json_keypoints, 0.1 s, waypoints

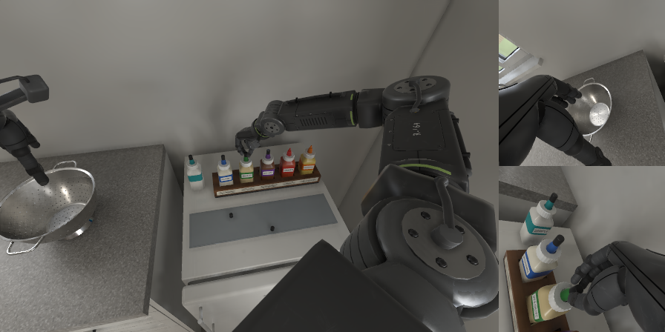R 526 -406 174, -1 0 -100, 99 15 -1, 10, tips 12 27 104, 20 48 104, 5 51 106, -9 36 47, -18 35 43. L 510 31 447, 0 0 -100, -100 0 0, 81, tips 13 10 103, 18 -89 104, 3 -90 105, -11 -90 102, -24 -88 86. Base. Head -42 47. Camera 114 -55 691, 51 -45 -73, -67 -75 0
{"right": {"points": [527.1, -406.1, 293.6, 511.5, -407.9, 173.7, 541.4, -403.5, 173.5], "thumb": [12.0, 26.7, 104.1], "index": [20.0, 48.1, 104.2], "middle": [5.5, 51.0, 106.2], "ring": [-8.7, 36.2, 47.3], "little": [-18.4, 35.2, 42.8]}, "left": {"points": [510.4, 31.3, 567.4, 459.9, 31.4, 447.6, 560.5, 31.5, 447.3], "thumb": [12.7, 10.3, 103.3], "index": [17.7, -89.0, 104.3], "middle": [3.3, -89.5, 105.3], "ring": [-10.5, -90.1, 102.1], "little": [-23.7, -87.9, 85.7]}, "base": [0.0, 0.0, 0.000], "head": [-0.728, 0.819]}

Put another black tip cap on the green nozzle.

{"right": {"points": [524.2, -410.1, 307.4, 499.4, -413.9, 187.5, 547.9, -405.9, 187.3], "thumb": [12.0, 15.7, 104.1], "index": [20.0, 60.1, 105.2], "middle": [5.5, 62.0, 105.2], "ring": [-8.7, 36.2, 50.3], "little": [-18.4, 35.2, 44.8]}, "left": {"points": [510.0, 31.6, 566.9, 459.6, 31.6, 447.0, 560.2, 31.7, 446.8]}, "base": [0.5, -0.1, 0.001], "head": [-0.726, 0.818]}
